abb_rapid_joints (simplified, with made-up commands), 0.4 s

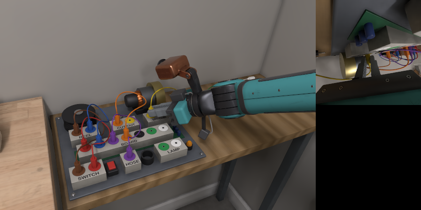R joints -17 -6 132 92 33 -113, 607 296 45, 50 73 -46, -82 57 0, 13. Camera 52 408 461, 80 -18 -57, -18 -98 5
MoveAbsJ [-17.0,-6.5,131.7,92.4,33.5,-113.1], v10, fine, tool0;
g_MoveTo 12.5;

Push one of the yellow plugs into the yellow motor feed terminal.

MoveAbsJ [-16.9,-6.6,131.7,92.7,33.5,-113.5], v10, fine, tool0;
g_MoveTo 0.0;
